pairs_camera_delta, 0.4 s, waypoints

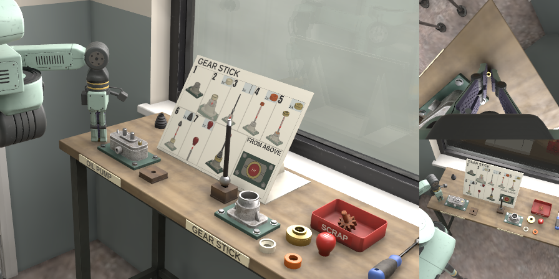R -332 -13 1691, -5 92 40, -7 -40 91, 7. Base. Camera 700, 5 -92 -40

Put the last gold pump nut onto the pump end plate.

position x=+12 y=-78 z=-41 rotation rx=-0.1 ry=+5.2 rz=+2.1 grip=-7 | base forward=+0 left=+0 turn_left=+0.0
